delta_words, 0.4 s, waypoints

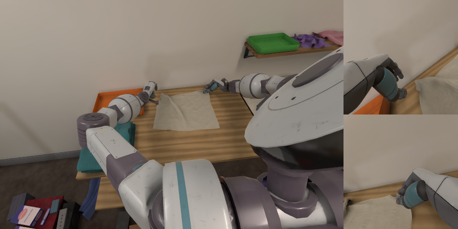R 203 845 1085, -78 62 5, 6 0 100, 0, tips 22 50 154, 30 63 155, 11 61 155. L -181 803 1046, 10 80 59, -13 59 -79, 34, tips 22 -31 153, 30 -85 154, 6 -86 154. Base. Camera 1660, -5 71 71, 100 6 0

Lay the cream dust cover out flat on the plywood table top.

R right 0 tipaway 0t504540480i497472486m496487492 L left 11 up 29 near 23 tipnear 12 tipleft 2 close 1t500500500i500499500m500500500 B500500500
